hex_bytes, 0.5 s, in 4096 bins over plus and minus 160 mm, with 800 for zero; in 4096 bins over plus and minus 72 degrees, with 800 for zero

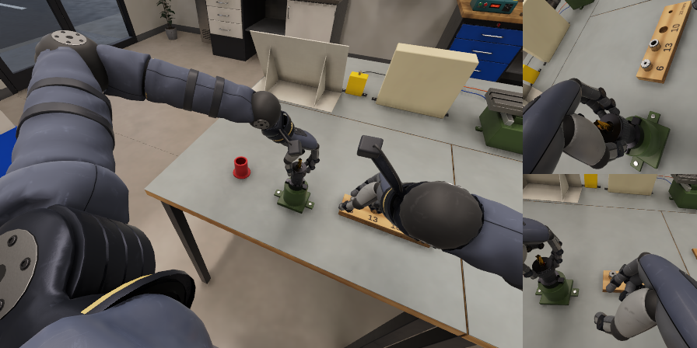R 182 390 295, -39 86 32, 69 5 73, 19, tips 15 23 124, 15 70 125, 7 43 74, -10 40 66, -21 39 60. L 101 455 445, -1 100 0, -91 -1 -42, 34, tips 16 -20 124, 26 -68 125, 6 -70 125, -10 -41 57, -22 -42 51. Base. Camera 1453, 0 73 68, 100 0 0

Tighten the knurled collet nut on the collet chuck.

800800800800800800CE08008008008008008008008008008008008008008008007FB7F37FD8087EFBCCCDC80080080080080080080480D7FF8057EA7F5800800800800800800
